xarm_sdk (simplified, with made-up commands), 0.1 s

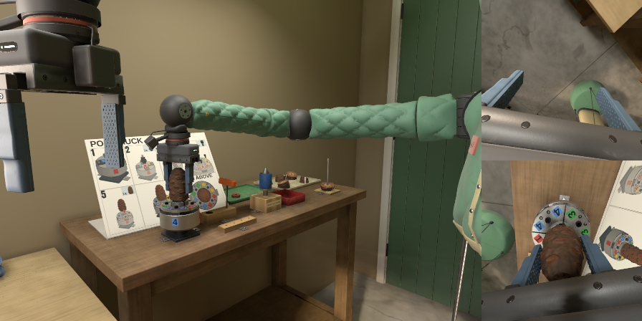R 874 42 138, 1 0 -100, 99 -16 1, 57. L 705 566 294, 0 0 -100, 0 -100 0, 110. Base. Camera 447 827 350, 30 -94 -16, -95 -30 -1
right.set_servo_cartesian([873.6, 41.7, 138.1, 179.4, 0.0, 80.6])
right.set_gripper_position(440)
left.set_servo_cartesian([705.3, 566.4, 294.5, 179.9, 0.0, 0.0])
left.set_gripper_position(850)
base.move(0.0, 0.0, 0.0)

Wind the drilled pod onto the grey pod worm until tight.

right.set_servo_cartesian([873.4, 41.7, 138.4, 179.7, -0.1, 80.6])
right.set_gripper_position(527)
left.set_servo_cartesian([705.2, 566.6, 294.4, 179.8, 0.1, 0.0])
